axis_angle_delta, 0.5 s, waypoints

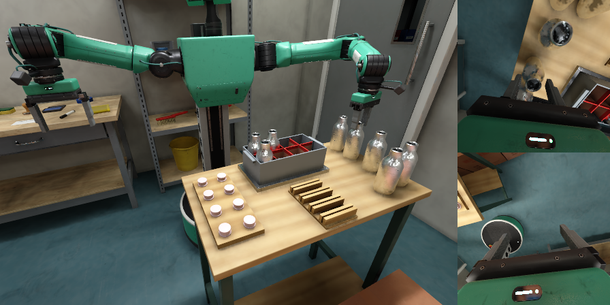R 440 -535 257, 0 0 -100, 0 -100 0, 110. L 526 437 147, 0 0 -100, 25 -97 0, 52. Base. Camera 1134 -253 466, -85 23 -48, 29 96 -4

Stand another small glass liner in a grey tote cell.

right position: 0.0 -0.1 0.0
left position: 0.0 0.0 -0.6; rotation: 0.80 -0.06 -0.59 0.3; gripper: 1.2
base: 0.0 0.0 0.0
